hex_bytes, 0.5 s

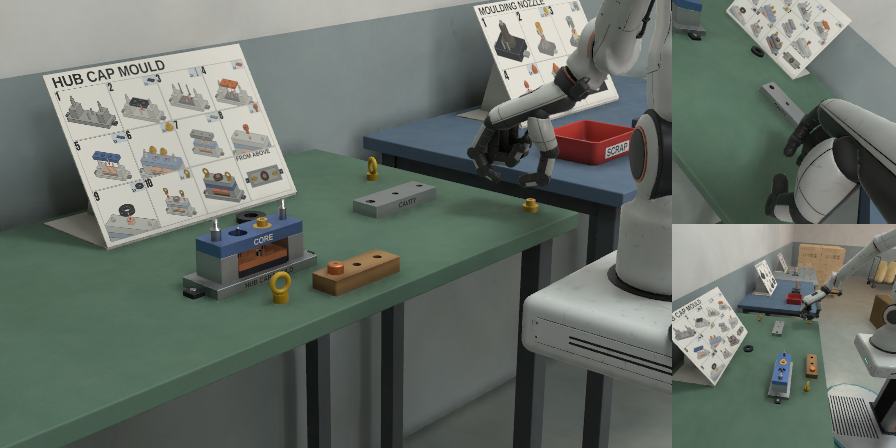R 296 554 1862, -7 100 1, -90 -6 43, 15, tips 25 41 155, 24 93 157, 9 62 105, -14 57 93, -30 55 85. Base. Camera 608, 0 32 95, 100 1 0

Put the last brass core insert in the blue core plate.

5D96A28368107EF85AE2C800800800800800800800800800800800800800800800800800800
